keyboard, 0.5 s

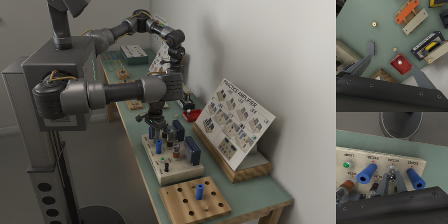R -39 768 1037, 0 100 0, -65 0 76, 19. L 61 648 1392, 0 100 0, 60 0 80, 110. Base. Camera 871, 2 51 86, 100 -3 0

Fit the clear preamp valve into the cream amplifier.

R> f9 s1 x19
